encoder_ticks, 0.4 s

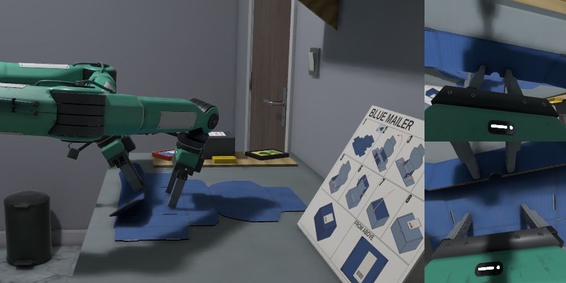R joints 87 6 -95 56 -75 96 -131, 652 -6 877, -32 0 -95, 0 100 0, 110. L joints 88 21 -96 111 55 -86 94, 568 4 906, 51 0 -86, 0 100 0, 44. Torso joints 578. Base. Camera 597 -1291 1255, 12 98 -19, 99 -11 2
3037,2120,962,2685,1196,3140,562,110,3049,2282,955,3315,2676,1074,3115,44,578,0,0,2048

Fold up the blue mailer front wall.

3028,2115,959,2675,1197,3143,554,110,3040,2283,953,3299,2686,1084,3101,44,575,0,0,2048
